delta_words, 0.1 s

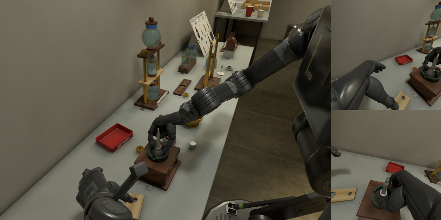R -11 523 522, -25 90 -37, -83 0 56, 26, tips 15 18 124, 16 75 126, 6 44 74, -10 40 66, -22 38 59. L -124 487 338, 20 83 53, 80 17 -57, 96, tips 15 12 123, 21 -106 124, 4 -106 125, -13 -107 122, -28 -104 102. Base. Camera 650, 1 58 81, 100 -2 0

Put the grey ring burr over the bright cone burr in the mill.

R right 2 up 3 away 4 close 1t500499500i500500500m500500500r500500500l500500500 L right 0 tipaway 0 B500500500
